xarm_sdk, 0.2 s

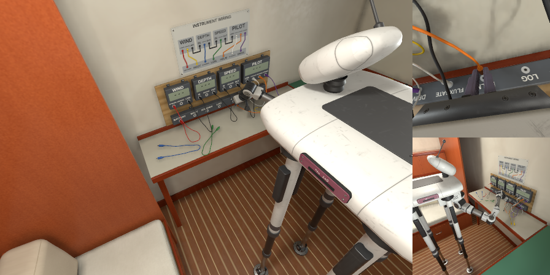R 846 -84 873, 61 0 -79, 0 100 0, 11. Base. Camera -185 524 1705, 69 -24 -68, -42 -90 -11
arm.set_servo_cartesian([846.0, -84.1, 873.1, 179.9, 37.7, -179.8])
arm.set_gripper_position(87)
base.move(0.0, 0.0, 0.0)

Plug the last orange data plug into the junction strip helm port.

arm.set_servo_cartesian([851.9, -85.1, 876.0, 179.9, 38.2, -179.8])
arm.set_gripper_position(2)
base.move(0.1, 0.0, 0.0)
